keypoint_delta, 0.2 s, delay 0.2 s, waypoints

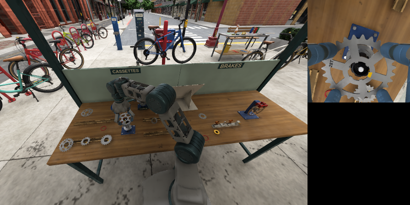R -207 567 472, 0 100 0, -34 0 -94, 91, tips 0 -55 157, 56 0 157, 0 55 157, -55 0 157. Base. Head -8 42. Camera 724, 0 67 74, 100 0 0

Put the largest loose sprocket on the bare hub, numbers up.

R501501497496500488505501517t500509499i487500498m500488498r512500498 B500500500
